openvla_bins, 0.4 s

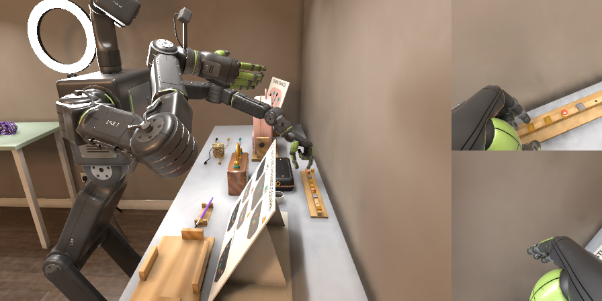R 47 -237 821, 56 -30 77, 78 50 -37, 96, tips 15 -12 123, 21 106 124, 4 106 125, -13 107 122, -28 104 102. L 297 58 1183, 0 100 -4, -99 1 13, 16, tips 15 -25 124, 15 -69 126, 7 -43 74, -10 -41 66, -22 -39 59. Base. Camera 577, -5 -94 -35

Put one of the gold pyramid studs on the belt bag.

128 128 128 128 128 128 255 128 128 128 128 128 128 128 128 128 128 128 128 128 128 128 151 154 120 128 129 128 43 128 128 128 128 128 128 128 128 128 128 128 128 128 128 128 128 128 128
